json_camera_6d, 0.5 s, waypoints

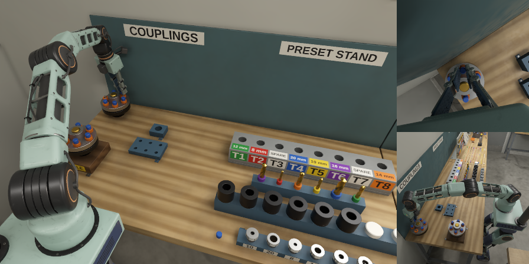R -355 -198 1266, 12 62 77, 82 37 -43, 17. Base. Camera 797, -1 -75 -66
{"arm": {"position": [-0.355, -0.198, 1.266], "rotation": [0.557, -0.688, 0.466, 0.821, 0.374, -0.431], "gripper": 0.017}, "base": [0.000, 0.000, 0.000]}

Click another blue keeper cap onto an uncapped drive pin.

{"arm": {"position": [-0.354, -0.195, 1.269], "rotation": [0.557, -0.691, 0.461, 0.821, 0.376, -0.429], "gripper": 0.000}, "base": [0.000, 0.000, 0.000]}
